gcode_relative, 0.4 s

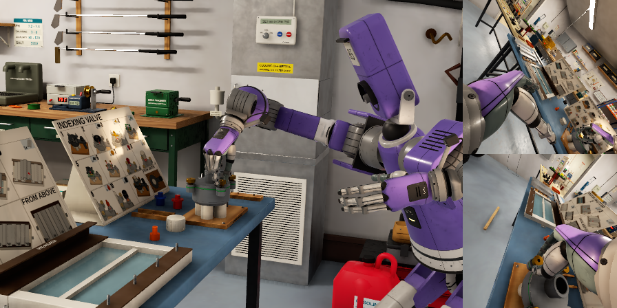R 551 -147 1005, -1 0 -100, 87 50 0, 11, tips 14 28 124, 15 63 125, 7 45 63, -10 43 56. L 421 284 1081, 33 -93 -18, -92 -36 17, 96, tips 15 12 123, 21 -106 124, 4 -106 125, -13 -107 122. Base. Camera 1173 1318 1373, -40 -90 -18, -92 40 3

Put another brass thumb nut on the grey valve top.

T1 G91 G1 X0.0 Y0.2 Z-0.7 A0.0 B0.0 C-14.4 S0.0
